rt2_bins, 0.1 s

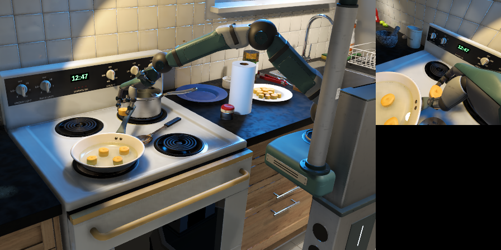R 556 527 146, -12 36 -93, 96 30 -1, 20, tips 15 22 124, 15 69 125, 7 45 64. Base. Camera -722 1067 725, 76 -49 -42, -53 -85 4

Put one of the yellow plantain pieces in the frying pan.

0 128 128 128 128 128 128 244 128 128 128 128 128 128 128 128 128 128 128 128
